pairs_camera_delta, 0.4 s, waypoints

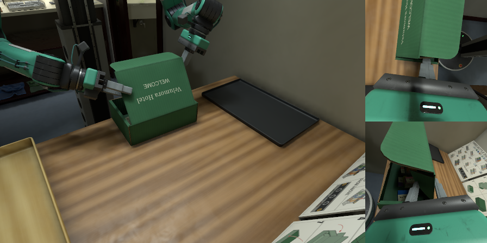R -173 -90 711, 88 22 42, 45 -8 -89, 40. L -5 -192 832, -44 84 33, -51 -53 67, 0. Base. Camera 1279, 4 -80 -61

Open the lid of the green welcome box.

R: position x=+19 y=-5 z=+2 rotation rx=-0.2 ry=-0.7 rz=+0.0 grip=-40 | L: position x=+0 y=+0 z=+0 grip=+1 | base forward=+0 left=+0 turn_left=+0.0
